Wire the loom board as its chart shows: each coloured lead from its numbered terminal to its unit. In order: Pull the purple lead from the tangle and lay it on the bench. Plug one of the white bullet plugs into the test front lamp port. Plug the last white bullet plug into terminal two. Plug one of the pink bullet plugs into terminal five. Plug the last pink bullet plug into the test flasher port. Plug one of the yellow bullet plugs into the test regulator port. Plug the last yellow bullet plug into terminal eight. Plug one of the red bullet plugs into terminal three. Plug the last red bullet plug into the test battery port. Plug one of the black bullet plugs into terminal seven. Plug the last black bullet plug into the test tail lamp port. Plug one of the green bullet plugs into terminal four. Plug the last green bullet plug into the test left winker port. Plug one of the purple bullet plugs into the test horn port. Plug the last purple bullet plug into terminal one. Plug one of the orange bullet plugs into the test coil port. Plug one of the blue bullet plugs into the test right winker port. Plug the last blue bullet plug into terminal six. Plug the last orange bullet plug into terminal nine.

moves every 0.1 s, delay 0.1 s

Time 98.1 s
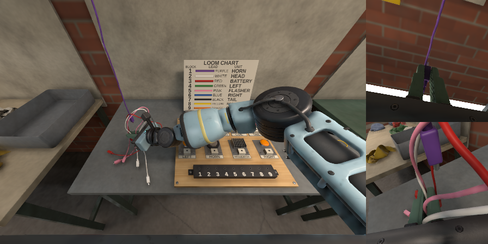C544 R440604333412534533536500593004e554546300 L454438331500492600400500500011e397494270 E500545

hold
hold
hold
hold
hold
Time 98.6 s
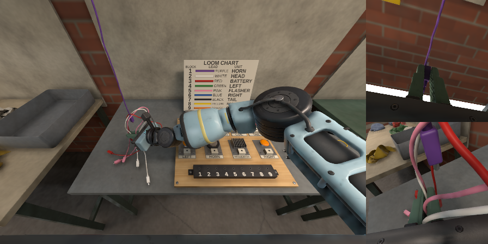C544 R440604333412534533536500593004e554546300 L454438331500492600400500500011e397494270 E500545

hold
hold
hold
hold
hold
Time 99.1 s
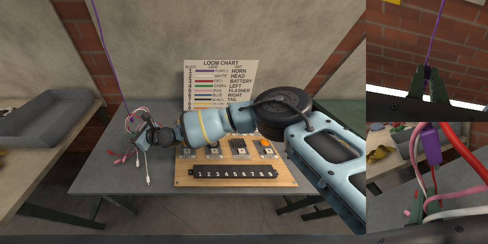C544 R440604333412534533536500593004e554546300 L454438331500492600400500500011e397494270 E500545

hold
hold
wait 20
R500506500 L498493499503500500500e502503504
R500513500 L496485498506500500500e503505507
R500518500 L493476497511500500500
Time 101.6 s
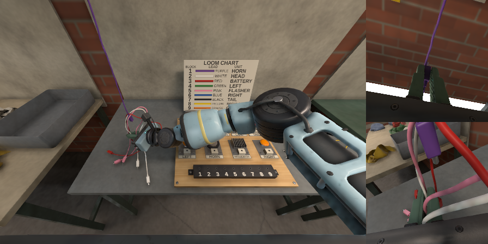C544 R440605333412534534536500593004e554547300 L454436331500490599400500500011e397495270 E500545

R500518499 L491467495515499500500
R500518499 L489463494517499500500
R500516499 L490461493518500500500
R501512499 L489461493518500500500
L490462493517500500500
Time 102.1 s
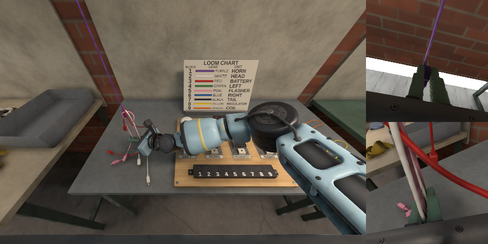C544 R440613333412533534536500593004e554556299 L449419329500465594400500500011e397496271 E500545

L492469493514500500500e500497497
L495479495510500500500
L497488497
hold
hold
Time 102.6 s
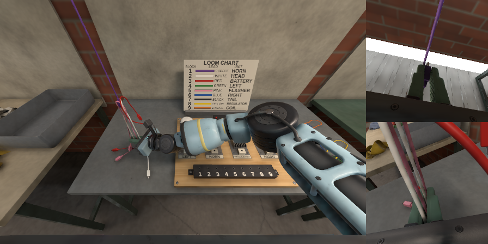C544 R440613333412534534536500593004e554556299 L446408326500451587400499500011e397495270 E500545

hold
hold
hold
hold
hold
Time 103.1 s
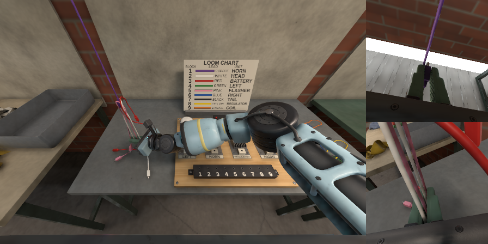C544 R440613333412534534536500593004e554556299 L446408326500451587400500500011e397495270 E500545

hold
hold
hold
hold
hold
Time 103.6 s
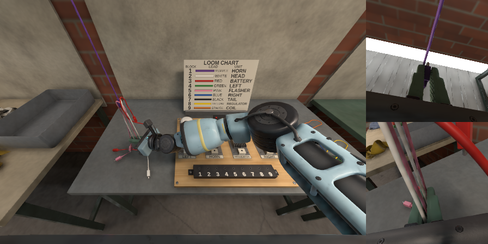C544 R440613333412534534536500593004e554556299 L446408326500451587400500500011e397495270 E500545

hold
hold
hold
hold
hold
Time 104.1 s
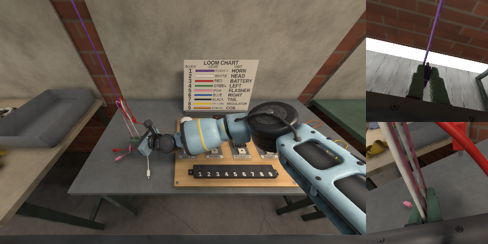C544 R440613333412534534536500593004e554556299 L446408326500451587400500500011e397495270 E500545

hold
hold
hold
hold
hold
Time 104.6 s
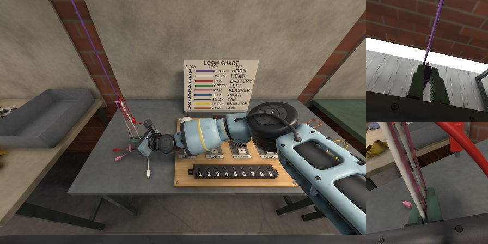C544 R440613333412534534536500593004e554556299 L446408326500451587400500500011e397495270 E500545

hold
R501511500498500496500
R502518502497500493500
R503525503496500490500
R505530504495500489500
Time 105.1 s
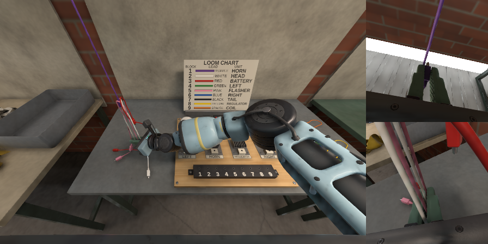C544 R440616334414540533536500593004e552554299 L446408326500451587400500500011e397495270 E500545

R505531505495500488500
R506531504495500487500
R505528503496500489500
R504523502497500492500
R503518500498500495500
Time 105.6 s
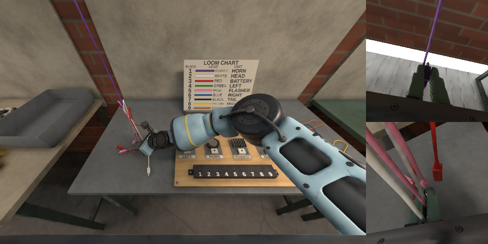C544 R442628336424557530536499593004e542549297 L446409326500452588400499500011e397495270 E500545

hold
hold
hold
hold
hold
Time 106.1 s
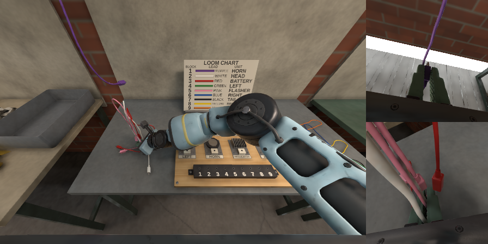C544 R442628338425559530536499593004e540548297 L446407325500449586400500500011e397495270 E500545

L501504507
hold
R500499500500500500500
R500499499
hold
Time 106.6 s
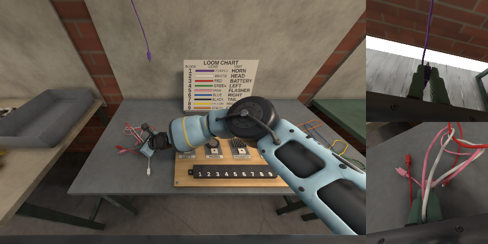C544 R443632336426561528536500593004e540550297 L446407326500449586400500500011e397495270 E500545

hold
hold
hold
hold
hold
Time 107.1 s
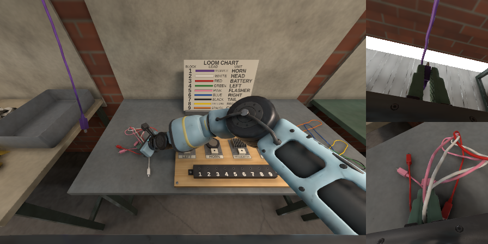C544 R443631336426561528536500593004e540550297 L446407326500450586400500500011e397495270 E500545

hold
hold
hold
hold
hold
